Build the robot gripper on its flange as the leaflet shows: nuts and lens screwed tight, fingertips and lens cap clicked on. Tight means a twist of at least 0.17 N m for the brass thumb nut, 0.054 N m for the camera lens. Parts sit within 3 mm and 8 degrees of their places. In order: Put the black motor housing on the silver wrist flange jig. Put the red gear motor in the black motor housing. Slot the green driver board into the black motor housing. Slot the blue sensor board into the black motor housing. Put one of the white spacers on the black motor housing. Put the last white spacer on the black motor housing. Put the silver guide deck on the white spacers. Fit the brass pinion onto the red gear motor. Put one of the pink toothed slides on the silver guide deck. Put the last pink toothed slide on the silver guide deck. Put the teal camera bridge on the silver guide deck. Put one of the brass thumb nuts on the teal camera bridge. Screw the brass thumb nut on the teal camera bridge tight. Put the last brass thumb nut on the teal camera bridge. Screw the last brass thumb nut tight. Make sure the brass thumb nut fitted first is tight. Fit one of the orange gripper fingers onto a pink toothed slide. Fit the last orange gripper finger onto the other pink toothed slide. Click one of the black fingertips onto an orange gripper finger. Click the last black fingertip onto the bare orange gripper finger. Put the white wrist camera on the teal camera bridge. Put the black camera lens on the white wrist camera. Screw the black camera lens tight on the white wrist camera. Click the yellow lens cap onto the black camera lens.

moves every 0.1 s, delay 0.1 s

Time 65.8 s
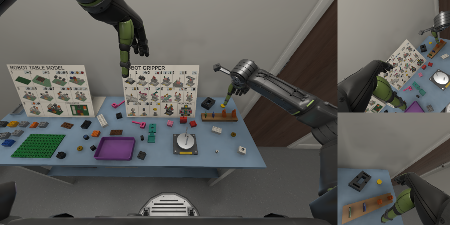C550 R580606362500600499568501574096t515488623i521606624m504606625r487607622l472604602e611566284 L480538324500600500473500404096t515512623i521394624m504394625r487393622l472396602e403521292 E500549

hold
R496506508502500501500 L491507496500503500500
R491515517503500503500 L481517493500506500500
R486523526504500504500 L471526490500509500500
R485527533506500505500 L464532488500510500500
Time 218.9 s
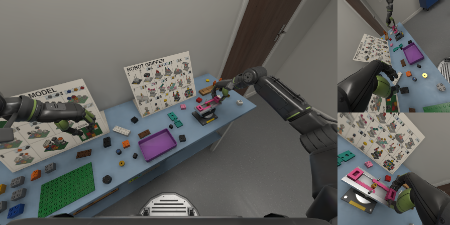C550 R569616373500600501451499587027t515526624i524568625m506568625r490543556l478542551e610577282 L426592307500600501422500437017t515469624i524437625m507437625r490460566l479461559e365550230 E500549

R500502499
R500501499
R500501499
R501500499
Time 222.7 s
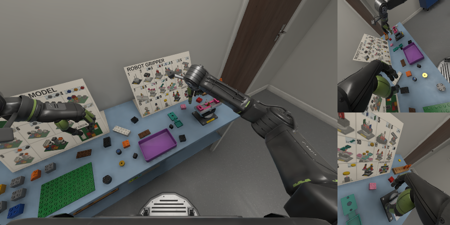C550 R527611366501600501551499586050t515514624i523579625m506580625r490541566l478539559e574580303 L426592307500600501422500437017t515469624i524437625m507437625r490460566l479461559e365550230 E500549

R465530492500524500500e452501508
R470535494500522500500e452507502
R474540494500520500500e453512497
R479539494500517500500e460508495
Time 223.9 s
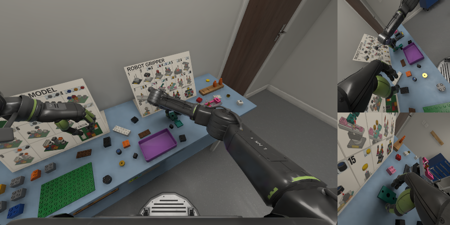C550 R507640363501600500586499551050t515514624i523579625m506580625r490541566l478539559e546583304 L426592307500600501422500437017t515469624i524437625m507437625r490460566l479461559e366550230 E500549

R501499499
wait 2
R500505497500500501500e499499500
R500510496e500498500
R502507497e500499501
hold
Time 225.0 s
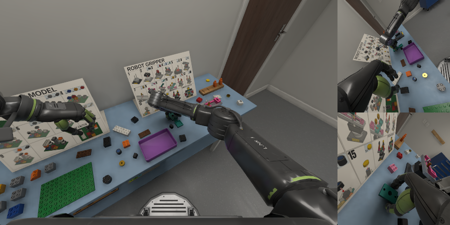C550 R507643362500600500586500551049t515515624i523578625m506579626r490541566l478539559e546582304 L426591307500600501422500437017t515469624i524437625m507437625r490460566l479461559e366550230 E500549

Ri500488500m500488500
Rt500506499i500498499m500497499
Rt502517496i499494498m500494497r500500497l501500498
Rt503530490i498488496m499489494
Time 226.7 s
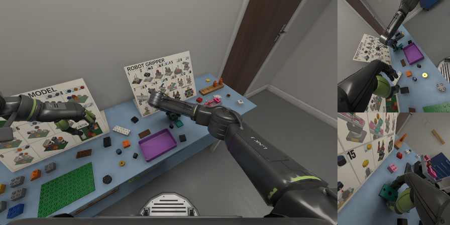C550 R507643362500600500586500551034t515523624i524572625m506572625r490542556l478542551e547582304 L426591307500600501422500437017t515469624i524437625m507437625r490460566l479461559e366550230 E500549

R503474497501499500500e511483506 L512520492500507500500
R511472492500493500500e527480508 L518530489500510500500
R519476486500485500500e543486505 L523536487500512500500
R528478479499478500500e557490500 L525540486500513500500
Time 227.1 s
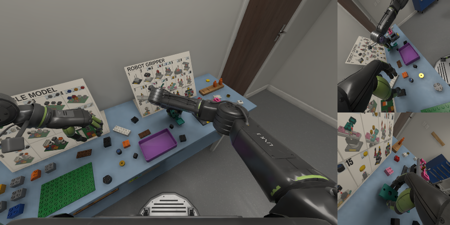C550 R510634360500600501582499557034t515523624i524572625m506572625r490543556l478542550e559576306 L432602303500600500416500446034t515477624i524429625m507428625r490460566l479461559e366551232 E500549

R533477474499475500500e564488494 L524540485500513500500
R537476470499472500500e567485488 L524541485501513500500
R537476469499471500500e568482481 L523541486501513500500
R537476470499471500500e566481474 L520540488500512500500
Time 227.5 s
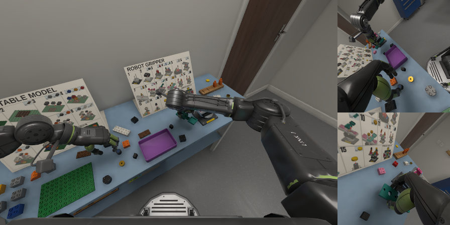C550 R524624348500600501554499584034t515523624i524572625m506572625r490543556l478542550e587570301 L441620297500600501407500464035t515478624i524428625m507428625r490460566l479461559e366556241 E500549

R537476470499471500500e563485466 L516537490500510500500
R537477469499471500500 L509529494500506500500
R538476469500471500500 L504520497
R539475469500471500500 L501511498
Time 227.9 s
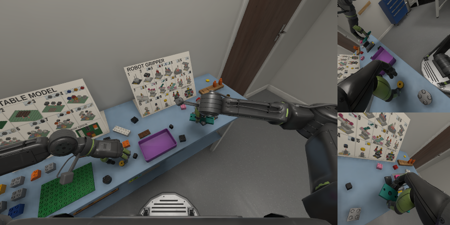C550 R539615335500600500513500599034t515523624i524572625m506572625r490543556l478542550e613563283 L447636294500600500403500476035t515478624i524428625m507428625r490460566l479461559e367562247 E500549

R538476469499471500500 L500505498
R538476469499470500500
R538476470499470500500
R537476470499471500500
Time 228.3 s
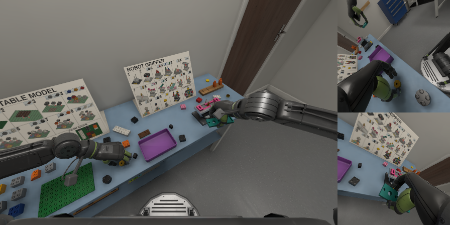C550 R555605321500600500469500595034t515523624i524572625m506572625r490543556l478542550e630555254 L447638294500600500403500476035t515478624i524428625m507428625r490460566l479461559e367563248 E500549

R537476470499471500500
R534478473499473501500
R530480476499476501500
R522484482500482501500
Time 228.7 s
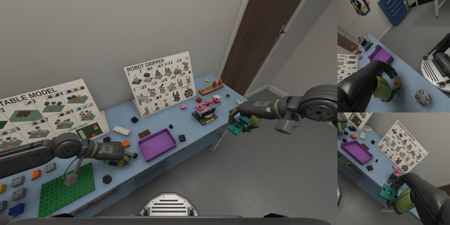C550 R570595309500600501434500575034t515523624i524572625m506572625r490543556l478542550e633552231 L446638294500600500403500476035t515478624i524428625m507428625r490460566l479461559e367563248 E500549

R514490489500489501500
R507495495499494500500
hold
hold
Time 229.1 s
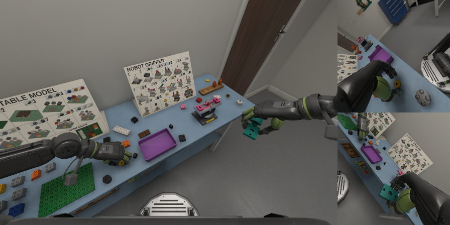C550 R575592305500600501423499564034t515523624i524572625m506572625r490543556l478542550e633552227 L446638294500600500403500476035t515478624i524428625m507428625r490460566l479461559e367563248 E500549

hold
R500499500
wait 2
R499500500 L499500500
hold
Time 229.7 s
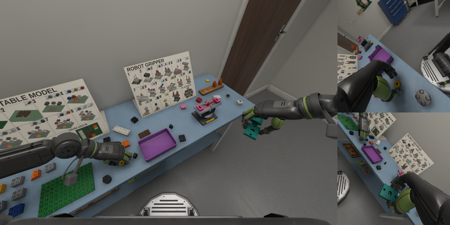C550 R575592305500600500423499564034t515523624i524572625m506572625r490543556l478542550e633552227 L446638294500600500403500476035t515478624i524428625m507428625r490460566l479461559e367563248 E500549

hold
R500499500
hold
L499502501
L498505502
L498508502501500500500
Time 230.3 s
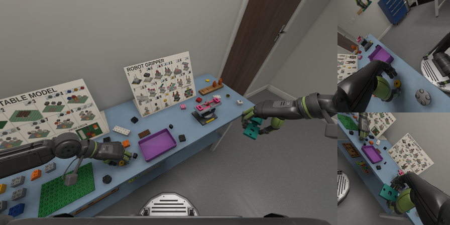C550 R575592305500600500423499564034t515523624i524572625m506572625r490543556l478542550e633552227 L446639295500600500403500476035t515478624i524428625m507428625r490460566l479461559e367563248 E500549

L499509501
L500507500
hold
hold
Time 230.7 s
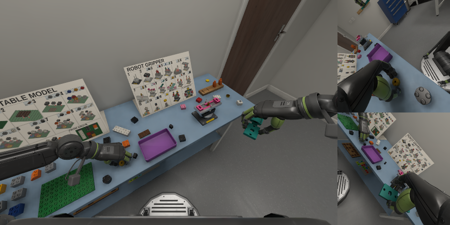C550 R575592305500600500423499564034t515523624i524572625m506572625r490543556l478542550e633552227 L446642295500600501403500476035t515478624i524428625m507428625r490460566l479461559e367565249 E500549

hold
Lt500488500i500511500m500512500
hold
Lt500488500i500512500m500512500
Lt501495498i499501499m499502498
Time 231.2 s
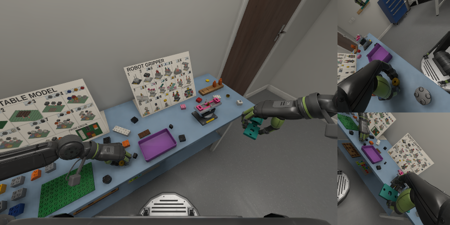C550 R575592305500600500423499564034t515523624i524572625m506572625r490543556l478542550e633552227 L446642295500600501403500476019t515470625i524437626m507436626r490460566l479461559e367564249 E500549

Lt502483493i498506497m499507495r500499498l500500498
Lt503471488i497511495m499512493r500500497
Lt503471487i498513495m499514493l501500497
Lt503472488i498515495m499516493r500500497
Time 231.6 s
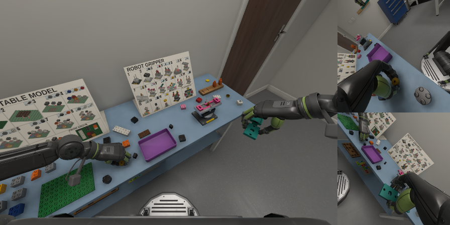C550 R575592305500600500423499564034t515523624i524572625m506572625r490543556l478542550e633552227 L446642295500600501403500476016t516467623i523437625m506436625r490460564l479461558e367564249 E500549

Lr500500497l501499498
Lt502473489l500500498
Lr500500497l500500498
R496499500500499500500 L499493500500499499500
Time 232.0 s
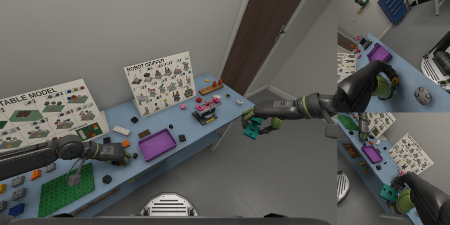C550 R575592305500600500423499564034t515523624i524572625m506572625r490543556l478542550e633552227 L446642295500600501403500476015t515467623i524437625m505437624r490460561l479460555e367564249 E500549

R488499502500497500500 L499482500m500514494r500499497l500499498
R481499504500494500500 L497471501500496500500
R477499505500492500500 L494464503500492500500
R478499505500493500500 L492464504500490500500r499499498l500499498
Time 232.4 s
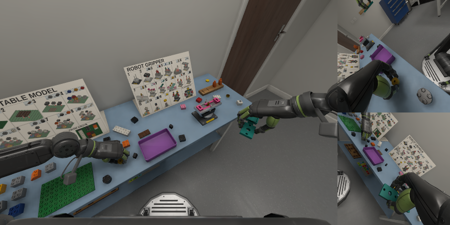C550 R570592307500600500419500559034t515523624i524572625m506572625r490543556l478542550e633552234 L445633296500600501404501471015t514467623i524438625m505437625r490459558l479460553e366560244 E500549

R482499503500495500500 L494472503500492500500
R488499501500497500500 L497482502500495500500
R495499500501498500500 Lr500498499
L499498500500499500500
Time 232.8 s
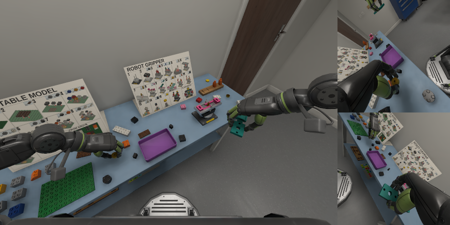C550 R563592308500600500416500554034t515523624i524572625m506572625r490543556l478542550e633553240 L443623297500600502408501462015t514467623i524438625m505437625r490458556l478459551e365556240 E500549

hold
L500499499
hold
B501498501
B503492503
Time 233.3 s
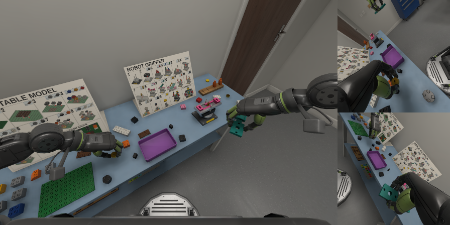C550 R563592308500600501415499553034t515523624i524572625m506572625r490543556l478542550e633553240 L443623297500600502408501461015t514467623i524438625m505437625r490457556l478459551e365556240 E500549

B507483507
B511474511
B515466514
L504499502 B518458516
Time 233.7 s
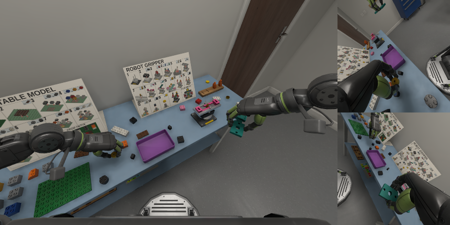C550 R564591308500600501415499553034t515523624i524572625m506572625r490543556l478542550e636553242 L444623297501600502408501461015t514467623i524438625m505437625r490457556l478459551e369556241 E500549

B521451519
B523447522
B526443524
B527440524
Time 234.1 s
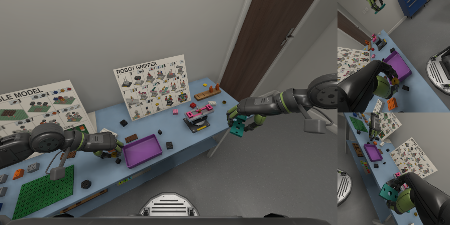C550 R563592308500600501415499553034t515523624i524572625m506572625r490543556l478542550e636553243 L443623297500600502408501461015t514467623i524438625m505437625r490457556l478459551e369556241 E500549

B527438525
Li497515494l500499500 B527438525
B528438525
B526441524
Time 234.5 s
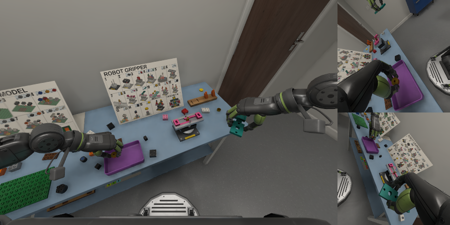C550 R563592308500600501415499553034t515523624i524572625m506572625r490543556l478542550e636553243 L443623297500600502408501461015t514467623i524438625m505437625r490457556l478458551e368556241 E500549

B524445522
B522450520
Rt502531490i497482495m500485495 B519456518
B516463515
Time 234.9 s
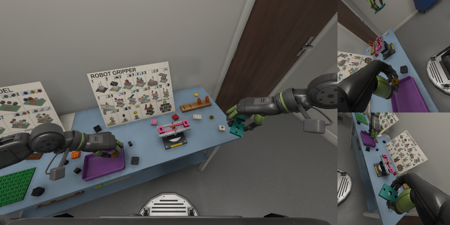C550 R563592308499600501415499553034t515523624i524572625m506572625r490543556l478542550e634553241 L442623297500600502408501461015t514467623i524438625m505437625r490457556l478458551e366556240 E500549

B513471512
B509479508
B505488505
hold
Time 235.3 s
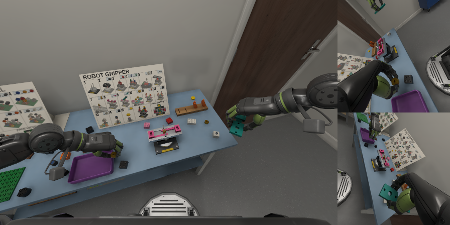C550 R562592308499600501415499553034t514523624i522572625m506572625r490543556l478542550e632553240 L442623297500600501408501461015t514467623i524438625m505437625r490457556l478458551e364556239 E500549

hold
hold
hold
hold
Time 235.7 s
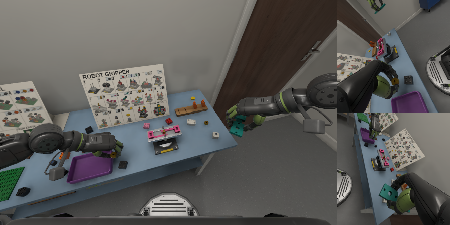C550 R563591308500600501415499553034t514523624i522572625m506572625r490543556l478542550e633553240 L443623297500600502408501461015t514467623i524438625m505437625r490457556l478458551e366556241 E500549

hold
hold
hold
hold
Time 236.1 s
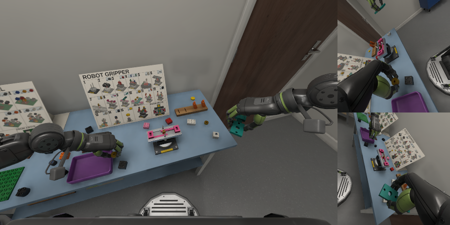C550 R563592308500600501415499553034t514523624i522572625m506572625r490543556l478542550e633553240 L443623297500600502408501461015t514467623i524438625m505437625r490457556l478458551e365556240 E500549

R488501502500496500500
R475503505500492500500
R463505508500488500500
R454507510500485500500
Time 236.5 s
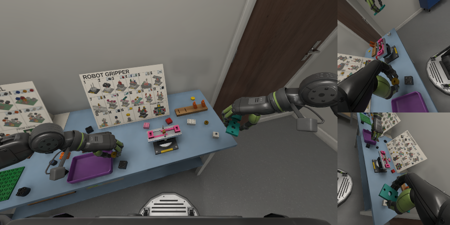C550 R556593310500600501411499546034t514523624i522572625m506572625r490543556l478542550e631554251 L443623297500600502408501461015t514467623i524438625m505437625r490457556l478458551e365556241 E500549

R449508510500483500500
R449508510500483500500
R449507510501483500500e470504552
R449507510501483500500e465502550
